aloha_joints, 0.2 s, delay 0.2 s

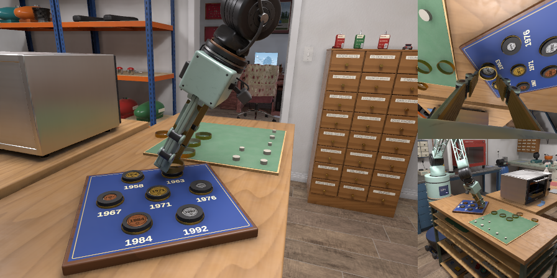R joints 11 51 101 42 44 42, 803 3 927, -2 47 -88, -100 -4 1, 56. Torso joints 219. Base. Camera 291 -255 1155, 90 29 -31, 32 -95 2
[0.198, 0.894, 1.757, 0.725, 0.763, 0.734, 0.32, 0.219, 0.000, 0.000, 0.000]

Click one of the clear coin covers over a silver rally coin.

[0.195, 0.899, 1.752, 0.716, 0.759, 0.748, 0.27, 0.219, 0.000, 0.000, 0.000]
